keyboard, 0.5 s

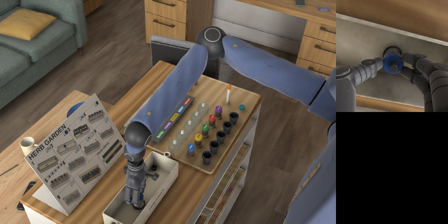R -113 1338 952, 0 100 0, -34 0 -94, 32, tips 0 -28 176, 15 26 178, -15 27 178. Base. Camera 1407, 0 68 73, 100 0 0

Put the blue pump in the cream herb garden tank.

> f14 s1 x15
